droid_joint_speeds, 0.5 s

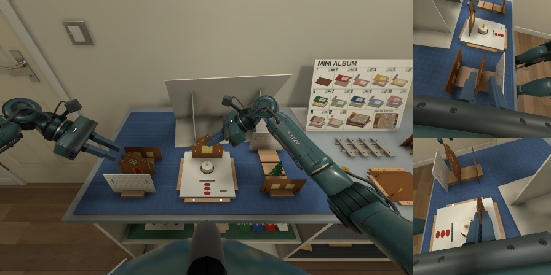R joints 46 19 -38 83 -99 79 -52, 518 -10 104, 0 76 -64, 100 0 0, 2. L joints 40 66 -38 95 -61 78 -74, 444 272 135, 2 -76 -65, -100 -1 -3, 24. Torso joints 369. Base. Head 0 43. Camera 112 0 502, 73 0 -68, 0 -100 0

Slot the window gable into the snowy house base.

[0.00, 0.00, 0.00, 0.00, 0.00, 0.00, 0.00, 0.83, -0.03, -0.08, -0.05, 0.03, -0.10, -0.08, 0.02, 0.78, 0.000, 0.000, 0.000, 0.000, 0.00, 0.00]
